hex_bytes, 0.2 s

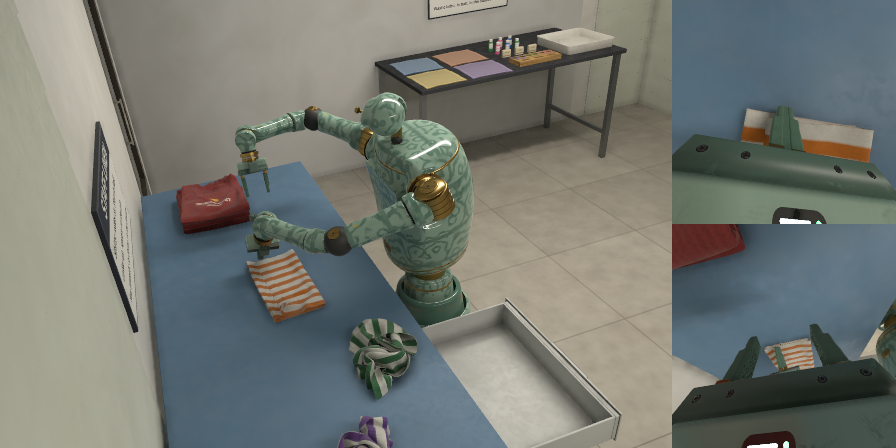R -395 1020 1989, 11 93 -35, 95 0 31, 70. L -381 1159 1757, -27 86 44, 94 14 31, 0. Base. Camera 1986, -5 51 86, 100 9 0

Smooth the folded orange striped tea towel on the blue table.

7CB7F081E80080080063F8387FE6877BF7C67E4DD1800800800
